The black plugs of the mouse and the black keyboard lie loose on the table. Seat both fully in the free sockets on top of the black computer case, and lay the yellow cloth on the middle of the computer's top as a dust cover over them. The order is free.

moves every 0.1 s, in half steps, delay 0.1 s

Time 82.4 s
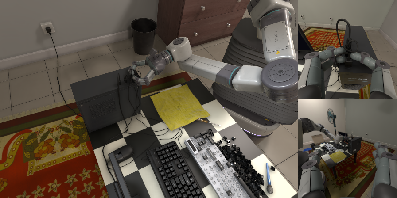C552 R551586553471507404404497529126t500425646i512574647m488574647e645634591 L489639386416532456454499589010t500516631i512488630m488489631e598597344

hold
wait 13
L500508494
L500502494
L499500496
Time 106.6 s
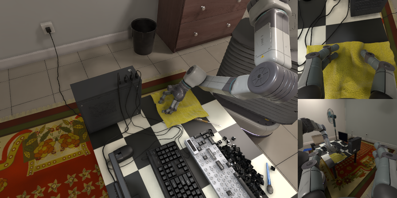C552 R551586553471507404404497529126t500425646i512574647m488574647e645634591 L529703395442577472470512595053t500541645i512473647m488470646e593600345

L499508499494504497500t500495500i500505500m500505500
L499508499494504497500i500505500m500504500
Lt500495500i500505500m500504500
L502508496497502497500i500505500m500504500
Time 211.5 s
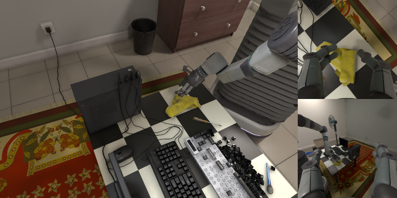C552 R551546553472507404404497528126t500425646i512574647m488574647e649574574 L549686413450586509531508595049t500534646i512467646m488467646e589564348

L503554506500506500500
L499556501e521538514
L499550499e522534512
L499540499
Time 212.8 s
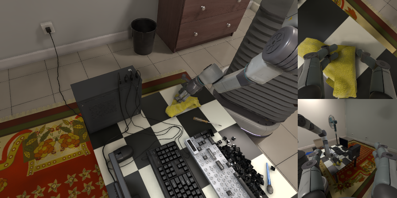C552 R551546553472507404404497528126t500425646i512574647m488574647e649574574 L551702414451587512538509592044t500531646i512469646m488470646e595577353

L500504500497504500500t500495500i500504500m500505500
L499504499497504500500t500495500i500504500
Lt500495500i500504500m500505500
Lt500495500i500504500m500505500
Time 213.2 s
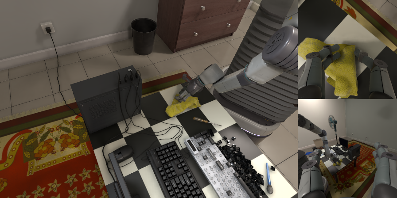C552 R551546553472507404404497528126t500425646i512574647m488574647e649574574 L552702414452587511541511591034t500525646i512474646m488475646e594577353

Lt500495500i500504500
Lt500495500i500504500m500505500
Lt500495500i500504500m500505500
Lt500495500i500504500
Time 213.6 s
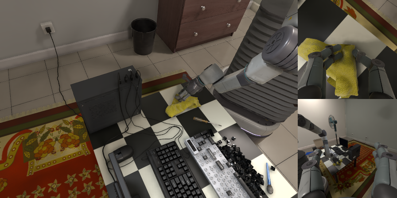C552 R551546553472507404404497528126t500425646i512574647m488574647e649574574 L552702414452587511541511590023t500520646i512478646m488480646e594577353

Lt500495500i500504500m500505500
Lt500495500i500504500m500505500
Lt500495500i500504500m500505500
Lt500495500i500504500m500505500
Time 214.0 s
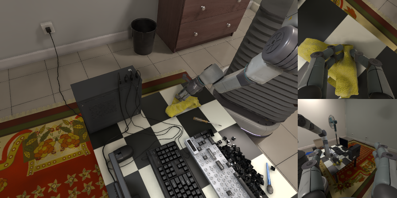C552 R551546553472507404404497528126t500425646i512574647m488574647e649574574 L552702414452587511541511590013t500514646i512482646m488485647e594577353

Lt500495500i500504500m500505500
Lt500495500i500504500m500505500
Lt500495500i500504500m500505500
Lt500495500i500504500m500505500
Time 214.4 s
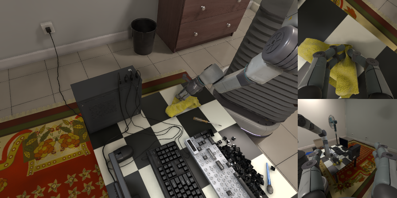C552 R551546553472507404404497528126t500425646i512574647m488574647e649574574 L552702414452587511541511590002t500508646i512487646m488491647e594577353

Lt500494500i500505500m500505500
Lm500506499
Li500505500m500507499
Lt500497498i500505500m500504498
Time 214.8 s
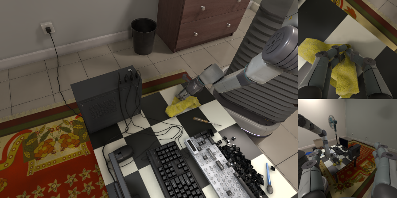C552 R551546553472507404404497528126t500425646i512574647m488574647e649574574 L552702414452587511541511590000t500505647i512491647m488493648e594577353

Lt500497498i500505500
Li500506499m500503498
Li500507499
Lt500491496i500506497m500507497
L499500501t500481490i500513493m500515493
L500482500t500472483i500520489m500522489
L499462499t500470481i500522488m500524487
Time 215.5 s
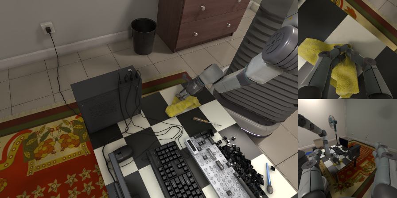C552 R551546553472507404404497528126t500425646i512574647m488574647e649574574 L552702414452587511541511590000t500506647i512494647m488494647e594577353

L496450496500498500500t500471481i500522488
L494448497503494500500
L493450495503492500500
L492450494501490501500
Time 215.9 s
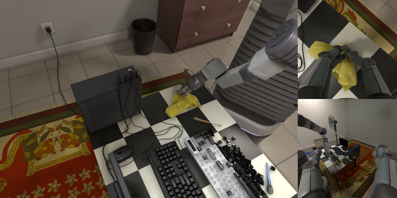C552 R551546553472507404404497528126t500425646i512574647m488574647e649574574 L551691414451587511539510591000t500504646i512495647m488494647e591568349

L492450494503488500500
L489452494503488500500
L489450494503488500500
L489450494503488500500
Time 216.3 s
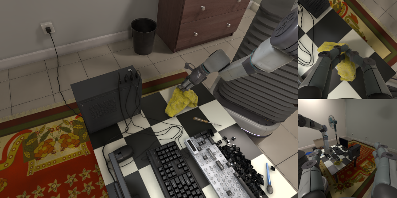C552 R551546553472507404404497528126t500425646i512574647m488574647e649574574 L550680412450586509532509594000t500504646i512495647m488494647e588559346

L490452493503486500500
L490452493503486500500
L489450491501486501500
L490452493501488501500
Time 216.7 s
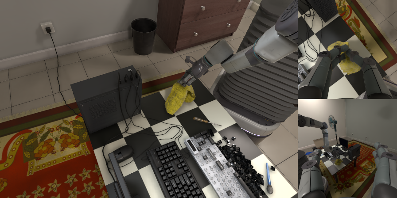C552 R551546553472507404404497528126t500425646i512574647m488574647e649574574 L548668411449586506522507597000t500504646i512495647m488494647e585549344

L490450493503488500500
L489452494503488500500
L488452492503486500500
L489452494503486500500
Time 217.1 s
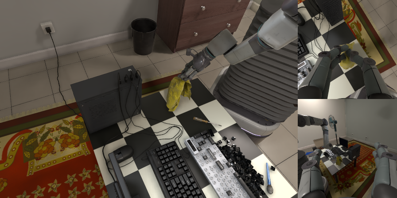C552 R551546553472507404404497528126t500425646i512574647m488574647e649574574 L546657409448585502513505599000t500504646i512495647m488494647e581538344

L489450494503488500500
L489450491503488500500
L489450491503486500500
L490450493504486502500
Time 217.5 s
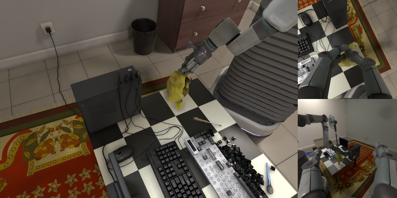C552 R551546553472507404404497528126t500425646i512574647m488574647e649574574 L544646408448585499504503600000t500504646i512495647m488495647e579526345

L489452494501488501500
L488452492501488501500
L489454494503488500500
L492460494503488500500
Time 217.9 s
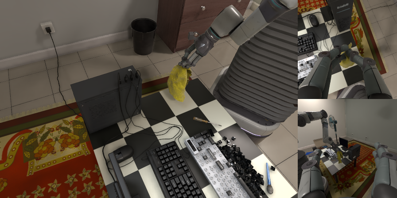C552 R551546553472507404404497528126t500425646i512574647m488574647e649574574 L542635406447585496494501600000t500504646i512495647m488495647e577514348

L494478497
hold
hold
hold
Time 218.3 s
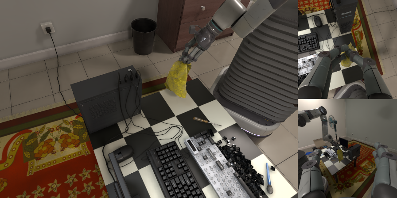C552 R551546553472507404404497528126t500425646i512574647m488574647e649574574 L542629406447585494489500599000t500504646i512495647m488495647e578506349

hold
hold
hold
hold
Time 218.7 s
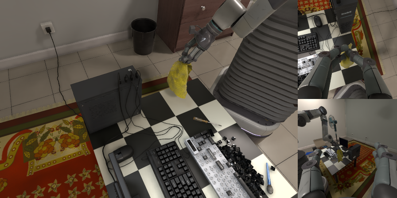C552 R551546553472507404404497528126t500425646i512574647m488574647e649574574 L542629406447585494489500599000t500504646i512495647m488495647e578507349

hold
hold
hold
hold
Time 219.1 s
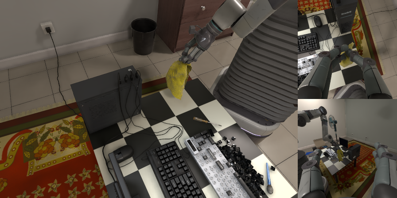C552 R551546553472507404404497528126t500425646i512574647m488574647e649574574 L542629406447585494489500599000t500504646i512495647m488495647e578507349

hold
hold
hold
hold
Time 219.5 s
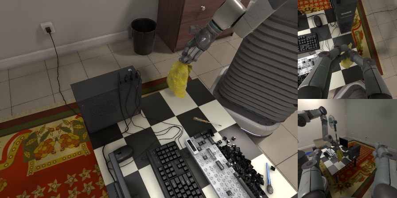C552 R551546553472507404404497528126t500425646i512574647m488574647e649574574 L542629406447585494489500599000t500504646i512495647m488495647e578507349

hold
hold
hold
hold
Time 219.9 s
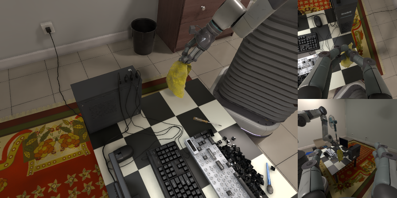C552 R551546553472507404404497528126t500425646i512574647m488574647e649574574 L542629406447585494489500599000t500504646i512495647m488495647e578507349

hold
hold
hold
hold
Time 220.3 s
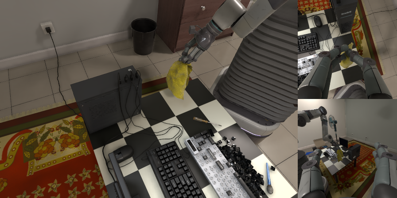C552 R551546553472507404404497528126t500425646i512574647m488574647e649574574 L542629406447585494489500599000t500504646i512495647m488495647e578507349

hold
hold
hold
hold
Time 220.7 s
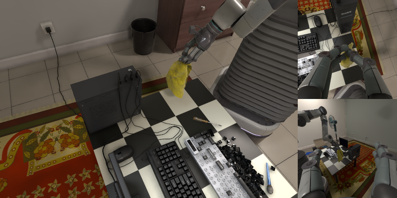C552 R551546553472507404404497528126t500425646i512574647m488574647e649574574 L542629406447585494489500599000t500504646i512495647m488495647e578507349

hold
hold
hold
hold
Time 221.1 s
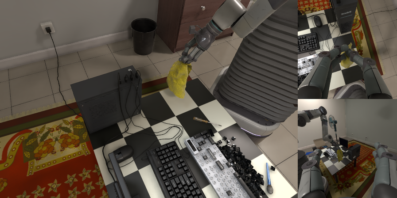C552 R551546553472507404404497528126t500425646i512574647m488574647e649574574 L542629406447585494489500599000t500504646i512495647m488495647e578507349

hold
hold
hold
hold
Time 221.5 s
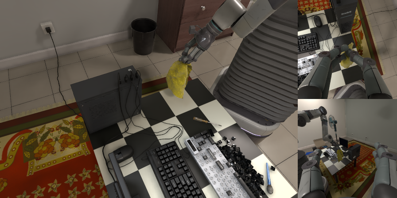C552 R551546553472507404404497528126t500425646i512574647m488574647e649574574 L542629406447585494489500599000t500504646i512495647m488495647e578507349

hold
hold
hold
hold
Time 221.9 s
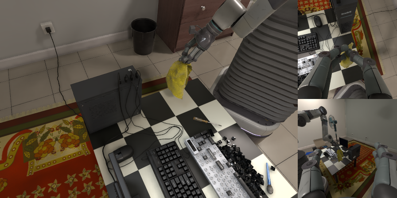C552 R551546553472507404404497528126t500425646i512574647m488574647e649574574 L542629406447585494489500599000t500504646i512495647m488495647e578507349

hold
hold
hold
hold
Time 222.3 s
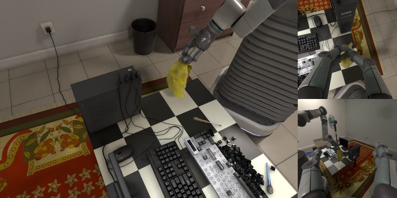C552 R551546553472507404404497528126t500425646i512574647m488574647e649574574 L542629406447585494489500599000t500504646i512495647m488495647e578507349

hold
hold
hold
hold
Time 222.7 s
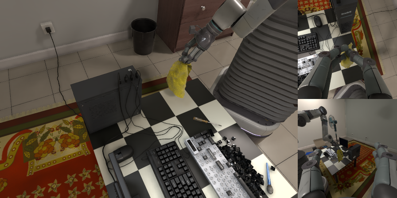C552 R551546553472507404404497528126t500425646i512574647m488574647e649574574 L542629406447585494489500599000t500504646i512495647m488495647e578507349

L510506496498484504500
L521508494495470507500
L529510493494464508500
L530510491494462508500
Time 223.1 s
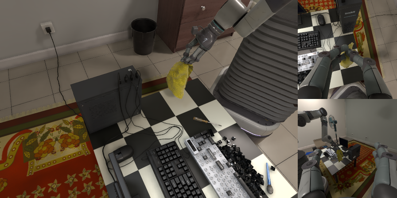C552 R551546553472507404404497528126t500425646i512574647m488574647e649574574 L544629405446583487478501598000t500504646i512495647m488495647e578511348

L530510491495462510500
L529510493495462510500
L530510494494462508500
L530510494494464508500
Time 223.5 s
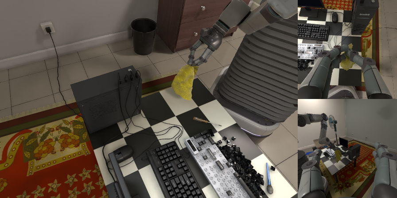C552 R551546553472507404404497528126t500425646i512574647m488574647e649574574 L551631403446579470453501588000t500504646i512495647m488495647e579527345

L531512493493464510500
L536512491493464510500
L541514489495468507500
L549516488497474506500
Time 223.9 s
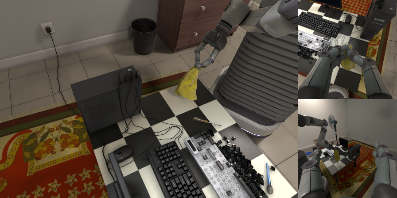C552 R551546553472507404404497528126t500425646i512574647m488574647e649574574 L559632401452573452431501572000t500504646i512495647m488495647e582545345

L551518488497484503500
L551518488497492503500
L543514490
L536514491
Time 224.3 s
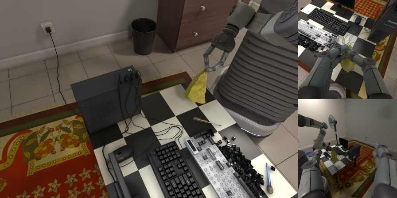C552 R551546553472507404404497528126t500425646i512574647m488574647e649574574 L570635399456571445422500562000t500504646i512495647m488495647e586553345

L517508495
L504506496
hold
hold
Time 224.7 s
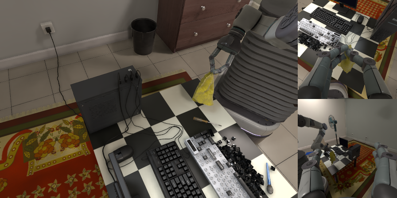C552 R551546553472507404404497528126t500425646i512574647m488574647e649574574 L575636397456571445422500562000t500504646i512495647m488495647e587554345

L497502500
hold
hold
hold
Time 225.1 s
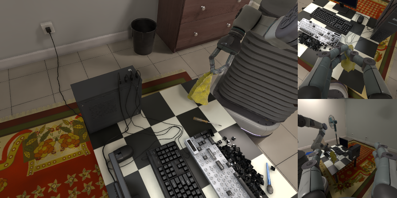C552 R551546553472507404404497528126t500425646i512574647m488574647e649574574 L575636397456571445422500562000t500504646i512495647m488495647e587554345

hold
hold
hold
hold
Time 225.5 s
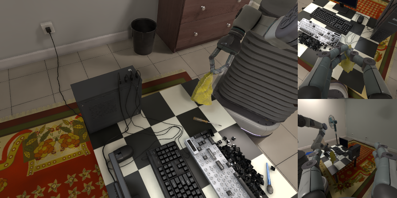C552 R551546553472507404404497528126t500425646i512574647m488574647e649574574 L575636397456571445422500562000t500504646i512495647m488495647e587554345

hold
hold
hold
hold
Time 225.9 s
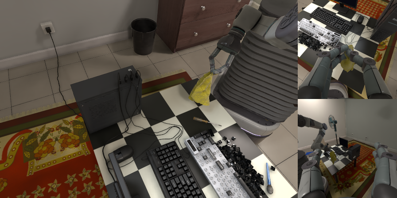C552 R551546553472507404404497528126t500425646i512574647m488574647e649574574 L575636397456571445422500562000t500504646i512495647m488495647e587554345

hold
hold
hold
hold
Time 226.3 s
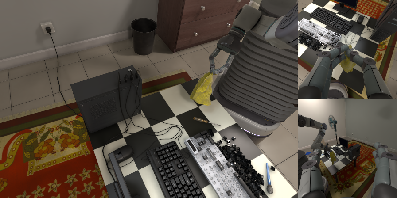C552 R551546553472507404404497528126t500425646i512574647m488574647e649574574 L575636397456571445422500562000t500504646i512495647m488495647e587554345

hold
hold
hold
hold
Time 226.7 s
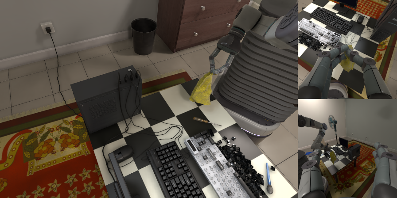C552 R551546553472507404404497528126t500425646i512574647m488574647e649574574 L575636397456571445422500562000t500504646i512495647m488495647e587554345

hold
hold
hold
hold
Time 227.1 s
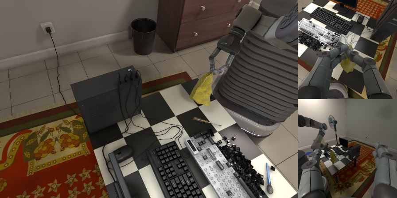C552 R551546553472507404404497528126t500425646i512574647m488574647e649574574 L575636397456571445422500562000t500504646i512495647m488495647e587554345

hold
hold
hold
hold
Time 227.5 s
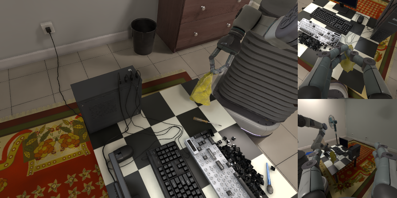C552 R551546553472507404404497528126t500425646i512574647m488574647e649574574 L575636397456571445422500562000t500504646i512495647m488495647e587554345

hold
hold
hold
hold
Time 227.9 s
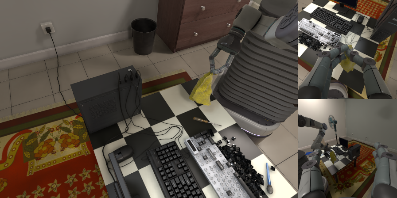C552 R551546553472507404404497528126t500425646i512574647m488574647e649574574 L575636397456571445422500562000t500504646i512495647m488495647e587554345

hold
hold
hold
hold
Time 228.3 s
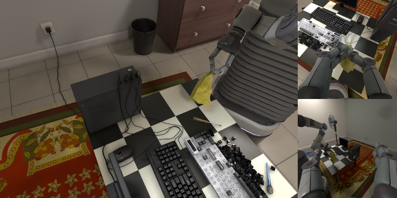C552 R551546553472507404404497528126t500425646i512574647m488574647e649574574 L575636397456571445422500562000t500504646i512495647m488495647e587554345

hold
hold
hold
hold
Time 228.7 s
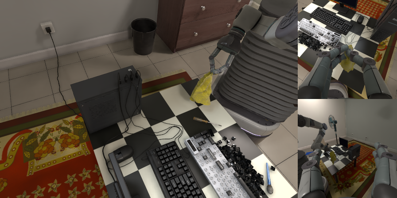C552 R551546553472507404404497528126t500425646i512574647m488574647e649574574 L575636397456571445422500562000t500504646i512495647m488495647e587554345

L487520504
L474536507501498499500
L466540510
L461532511
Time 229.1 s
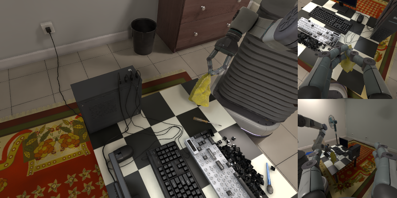C552 R551546553472507404404497528126t500425646i512574647m488574647e649574574 L572640398456571445421500562000t500504646i512495647m488495647e588557345

L458528514
L454524515
L451522515
L453520514
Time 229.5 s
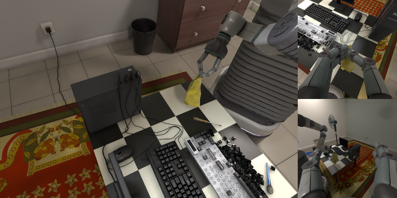C552 R551546553472507404404497528126t500425646i512574647m488574647e649574574 L564645401457571444421500562000t500504646i512495647m488495647e588563348

L454522515
L456524514501502499500
L456528514503502497500
L457530512504500496500
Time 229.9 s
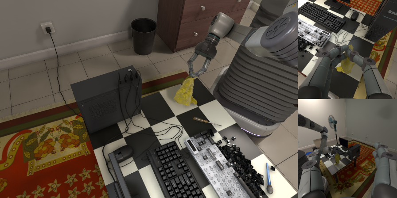C552 R551546553472507404404497528126t500425646i512574647m488574647e649574574 L554650404457571445421500562000t500504646i512495647m488495647e587567351

L460532513506500497500
L460532513504500499500
L460532513503500497500
L460532513504500496500
